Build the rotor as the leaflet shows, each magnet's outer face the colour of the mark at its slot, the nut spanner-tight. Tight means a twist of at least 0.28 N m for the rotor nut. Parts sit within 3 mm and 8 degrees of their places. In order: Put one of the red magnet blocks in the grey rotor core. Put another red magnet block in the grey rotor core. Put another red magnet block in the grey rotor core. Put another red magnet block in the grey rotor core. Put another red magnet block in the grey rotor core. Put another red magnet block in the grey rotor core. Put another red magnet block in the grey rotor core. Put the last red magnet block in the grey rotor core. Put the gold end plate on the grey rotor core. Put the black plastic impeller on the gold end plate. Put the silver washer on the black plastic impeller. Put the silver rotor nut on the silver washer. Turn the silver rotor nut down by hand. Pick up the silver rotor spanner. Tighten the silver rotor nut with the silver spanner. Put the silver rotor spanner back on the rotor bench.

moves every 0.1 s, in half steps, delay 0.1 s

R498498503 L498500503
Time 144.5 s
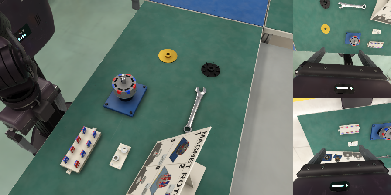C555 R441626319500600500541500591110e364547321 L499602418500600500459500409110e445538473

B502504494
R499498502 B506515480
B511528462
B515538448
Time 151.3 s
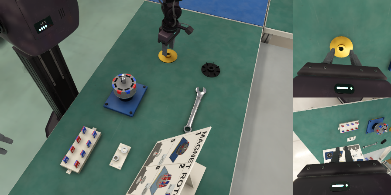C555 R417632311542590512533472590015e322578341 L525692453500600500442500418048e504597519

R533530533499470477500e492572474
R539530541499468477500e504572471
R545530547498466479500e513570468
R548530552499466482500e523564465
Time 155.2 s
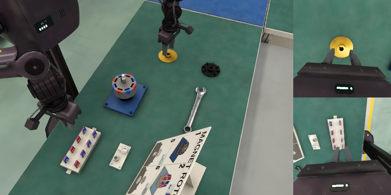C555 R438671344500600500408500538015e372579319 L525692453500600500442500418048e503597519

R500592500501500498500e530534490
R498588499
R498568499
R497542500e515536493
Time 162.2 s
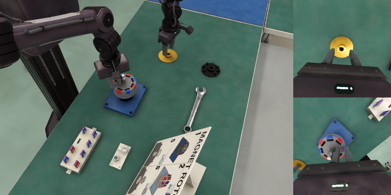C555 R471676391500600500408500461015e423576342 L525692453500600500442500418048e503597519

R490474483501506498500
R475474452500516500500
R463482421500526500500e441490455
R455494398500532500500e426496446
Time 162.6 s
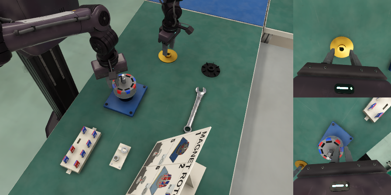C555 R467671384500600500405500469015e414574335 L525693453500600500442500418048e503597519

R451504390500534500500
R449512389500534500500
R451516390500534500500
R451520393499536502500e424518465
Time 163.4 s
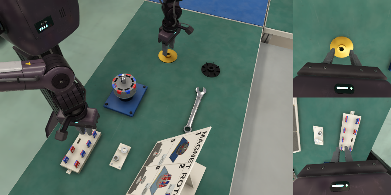C555 R447679336500600501402500522015e378583318 L525692453500600500442500418048e503597519

R462548416497526500500
R478548449498516499500
R489542477500508500500e500532493
R496526495e506526495
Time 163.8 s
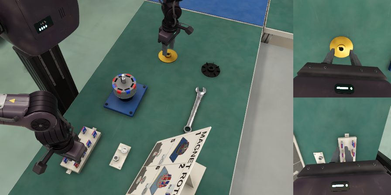C555 R440689321500600501407500538015e373590315 L525692453500600500442500418048e503597519

R499514502
R499504502498500499500
hold
hold
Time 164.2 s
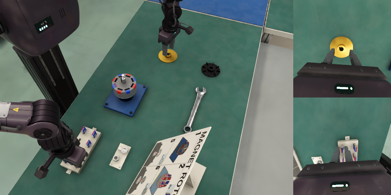C555 R440692321500600500408500538015e373591315 L525692453500600500442500418048e503597519

hold
hold
R502500501
hold
R499498502
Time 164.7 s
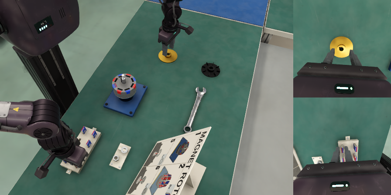C555 R441692321500600500408500538015e373591315 L525692453500600500442500418048e503597519

hold
hold
R497500500500500500485
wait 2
R496498502
hold
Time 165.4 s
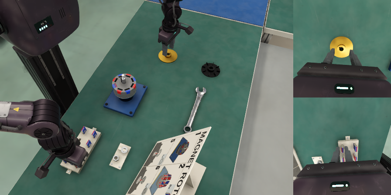C555 R440692321500600500408500538013e373591315 L525692453500600500442500418048e503597519

R497498500
hold
hold
R499482502
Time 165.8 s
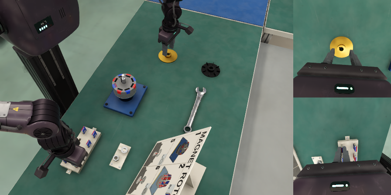C555 R440692321500600500408500538004e373591315 L525692453500600500442500418048e503597519

R499464502
R497450500
R501440506
R516432529
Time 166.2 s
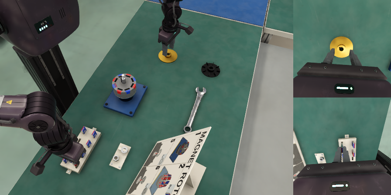C555 R441682321500600500408500538004e371588316 L525692453500600500442500418048e503597519

R535432557e537464510
R552442582e564454517
R561456596e583448525
R564468603e589458530
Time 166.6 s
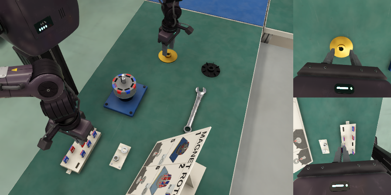C555 R451670337500600500408500538004e383579320 L525692453500600500442500418048e503597519

R565472604e591474534
R565478604e593470545
R565482604e593468555
R567486605e591482559
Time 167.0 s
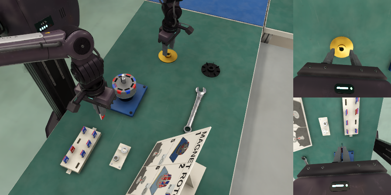C555 R467665360500600500408500538004e403571329 L525692453500600500442500418048e503597519

R565490604e589496562
R564494603e587504568
R562498599e580508570
R549504580e563510560
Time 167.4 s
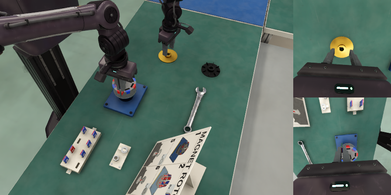C555 R482664383499600500408500538004e422571344 L525693453500600500442500418048e503597519

R533508553
R516510526
R503510510
R497506500
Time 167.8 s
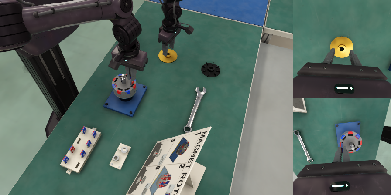C555 R487666391500600500408500538004e428573350 L525692453500600500442500418048e504597519

hold
hold
hold
hold
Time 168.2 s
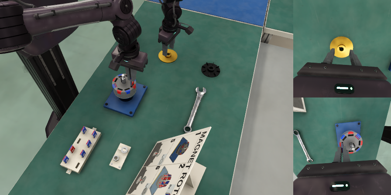C555 R487666391500600500408500538004e428573350 L525693453500600500442500418048e503597519

hold
R494498498
hold
hold
hold
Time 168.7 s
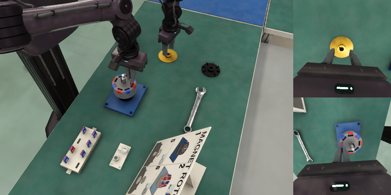C555 R486666391500600500408500538004e428573350 L525692453500600500442500418048e503597519

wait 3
R496504499
R496510499
R497512500
R498510499
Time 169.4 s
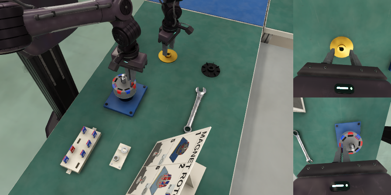C555 R486668391500600500408500538004e428574350 L525692453500600500442500418048e503597519

R498506499
hold
hold
R496498499
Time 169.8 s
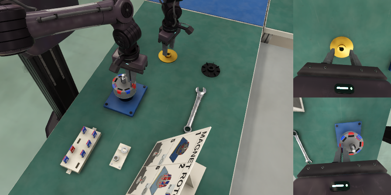C555 R486669391500600500408500538004e428575350 L525692453500600500442500418048e503597519

R496500499
R496508499
R496516499
R496522499
R498524499
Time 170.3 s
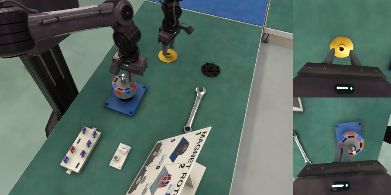C555 R486672391500600500408500538004e429577349 L525692453500600500442500418048e503597519

R498520499
R496512499
hold
hold
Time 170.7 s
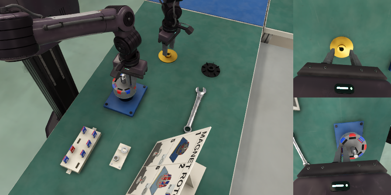C555 R486676391500600500408500538004e430579349 L525693453500600500442500418048e503597519

hold
R497498498500500500511
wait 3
R497498500
hold
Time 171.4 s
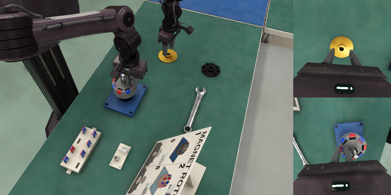C555 R486676391500600500408500538015e430579349 L525692453500600500442500418048e503597519

hold
hold
hold
R496484499
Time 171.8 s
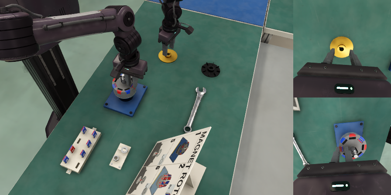C555 R486676391500600500408500538015e430579349 L525693453500600500442500418048e503597519

R497464498
R494434495
R488410489e470446503
R478398472e450424504
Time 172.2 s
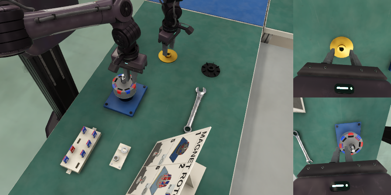C555 R486662390500600500408500538015e426571349 L525693453500600500442500418048e503597519

R464400454e438432490
R447430430e430458467
R437466410e421466460
R432502404e423482456
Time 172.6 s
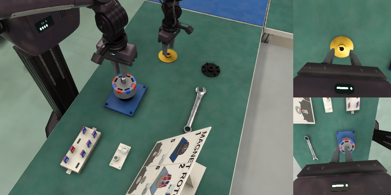C555 R476647375500600500408500538015e409559343 L525692453500600500442500418048e503597519

R432528406e432506451
R436548411e442530443
R439558414e448540445
R439568417e451540452
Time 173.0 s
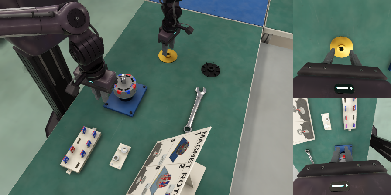C555 R462657355500600501408500538015e394564330 L525692453500600500442500418048e503597519

R441574421
R445580426e457556457
R448582428e459568458
R452586433e463574463
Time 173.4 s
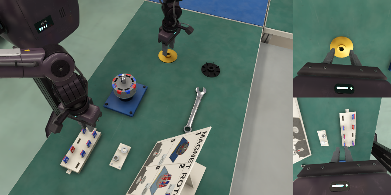C555 R450674338500600501408500538015e383576321 L525693453500600500442500418048e503597519

R459586443e472572470
R473572466e489552482
R486552485e500538490
R495530496e505530494
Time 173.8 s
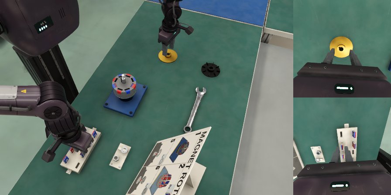C555 R444690330500600501408500538015e379588316 L525692453500600500442500418048e503597519

R499514502e504520495
hold
hold
hold
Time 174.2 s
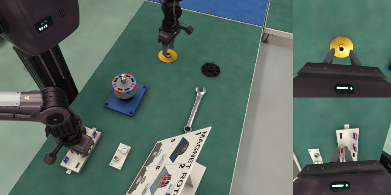C555 R444692330500600500408500538015e379590316 L525692453500600500442500418048e503597519

hold
hold
R499500502
R500500503
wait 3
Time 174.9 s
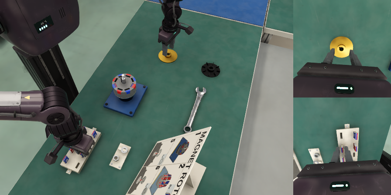C555 R444692330500600500408500538015e379590316 L525692453500600500442500418048e503597519

R497498500500500500485
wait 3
R497500500
hold
hold
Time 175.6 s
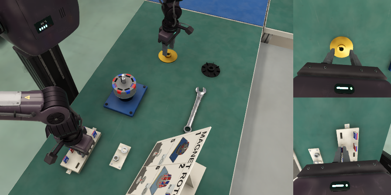C555 R444692330500600500408500538004e379590316 L525692453500600500442500418048e503597519

hold
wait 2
R497484500
R497468500
R497452500
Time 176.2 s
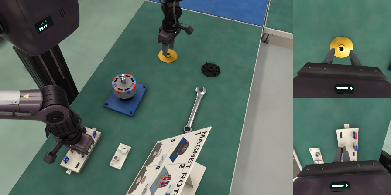C555 R444689330500600500408500538004e378589316 L525692453500600500442500418048e503597519

R499440504500496500500
R510434524500482500500
R523432546500464500500
R537440571500444500500e550458519
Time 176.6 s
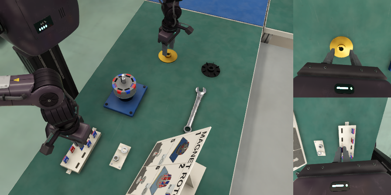C555 R447675335500600500403500525004e378584317 L525692453500600500442500418048e503597519

R549452590500428500500e573456528
R555464602500420500500e586462535
R554472606500418500500e589468540
R553478605500416500500e589472547
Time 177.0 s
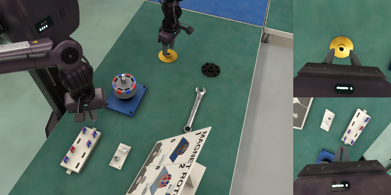C555 R459667356500600500406500467004e396575325 L525692453500600500442500418048e503597519

R554482606501416498500e588474556
R554488603501418498500
R550494598501422498500
R539500575501438498500
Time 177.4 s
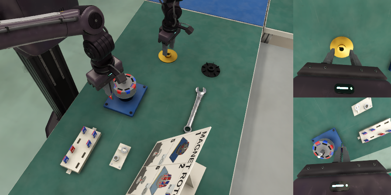C555 R471664379500600500444500417004e414570338 L525693453500600500442500418048e503597519

R527504552501458498500
R511508525500478500500
R500510507500492500500
hold
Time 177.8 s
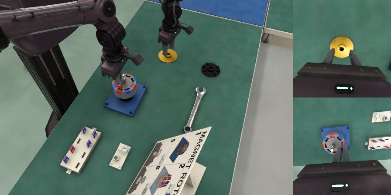C555 R475666387500600500462500407004e420570343 L525693453500600500442500418048e503597519

hold
hold
hold
hold
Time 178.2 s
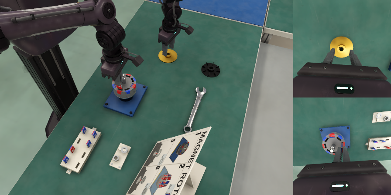C555 R475666386500600500462500408004e420570343 L525692453500600500442500418048e503597519

hold
hold
hold
hold
hold
R496500499
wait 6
R497504500
R497510500
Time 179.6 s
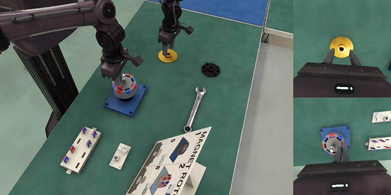C555 R475667386500600500462500408004e420570343 L525692453500600500442500418048e503597519

R497510500
R497508500
R497506500
hold
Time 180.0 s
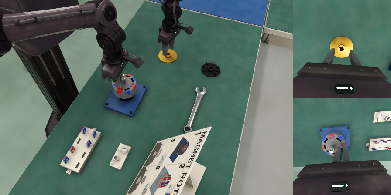C555 R475669386500600500462500408004e421572343 L525693453500600500442500418048e503597519

hold
hold
R497508498
R497516498
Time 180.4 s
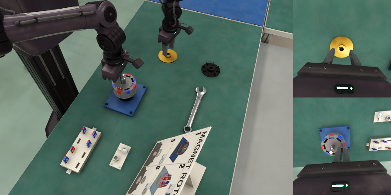C555 R475670386500600500462500408004e421572343 L525692453500600500442500418048e503597519

R497524500
R497524500
R497518500
R498510499
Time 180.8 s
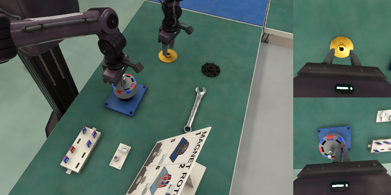C555 R475675386500600500462500408004e423575343 L525693453500600500442500418048e503597519

hold
hold
R497500500
hold
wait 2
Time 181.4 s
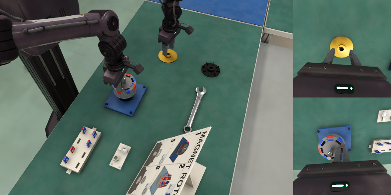C555 R475676386500600500462500408004e423575343 L525692453500600500442500418048e503597519

R497498500500500500511
hold
hold
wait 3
R497500498
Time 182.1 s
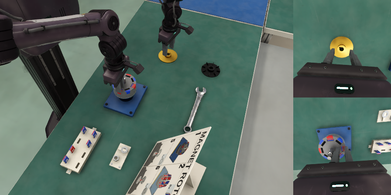C555 R475676387500600500462500408015e423575343 L525692453500600500442500418048e503597519

Re500496503
hold
hold
hold
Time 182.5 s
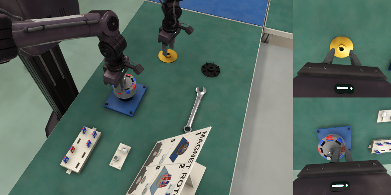C555 R475676386500600500462500408015e423574343 L525692453500600500442500418048e503597519

R494488495501496498500
R489478487501488498500
R477480464500466500500
R463492441500444500500
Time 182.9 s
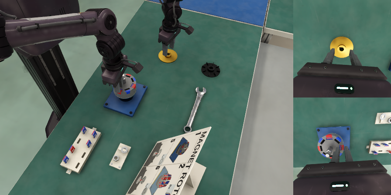C555 R473673383500600500474500403015e419572340 L525693453500600500442500418048e503597519

R454502424500428500500
R447510412500418500500e439480468
R447516410500414500500e440482471
R447520410500414500500e440502464
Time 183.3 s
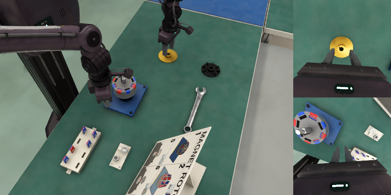C555 R462675364500600500533500406015e405568333 L525692453500600500442500418048e503597519

R447528412500414500500e438534450
R447534412500414500500e433560442
R449542416500420500500e437568447
R456550428498430499500e452568460
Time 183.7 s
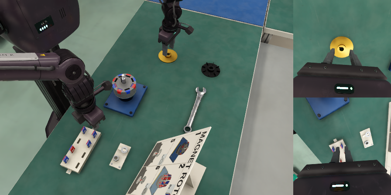C555 R452682345500600501582500443015e390578321 L525692453500600500442500418048e503597519

R470548456497456500500e478550476
R486540482499482502500e497536488
R498526496500494500500e505530494
R499514502e504522495
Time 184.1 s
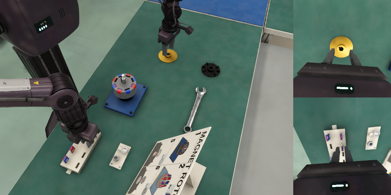C555 R448691339500600500592501462015e386587317 L525693453500600500442500418048e503597519

R499506502e504510498
Re503502500
hold
hold
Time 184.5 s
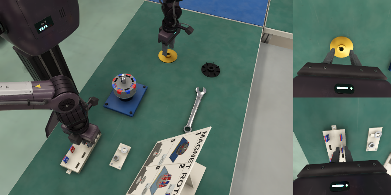C555 R448692339500600500592500462015e386589317 L525692453500600500442500418048e503597519

R497498500
hold
R497498500500500500485
hold
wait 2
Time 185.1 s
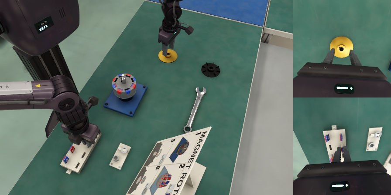C555 R448692339500600500592500462004e386588317 L525692453500600500442500418048e503597519

hold
R498500499
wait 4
R499500502
hold
hold
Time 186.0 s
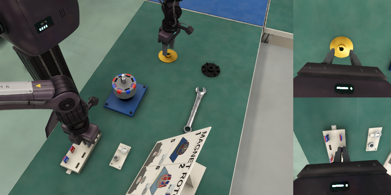C555 R448692339500600500592500462004e386588317 L525692453500600500442500418048e503597519

hold
R497486500
R497470500
R497454500
R499442504
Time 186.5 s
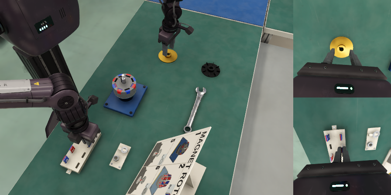C555 R448688339500600500593500462004e384586317 L525693453500600500442500418048e503597519

R506434522
R516432546
R526440573
R535452595e567456534
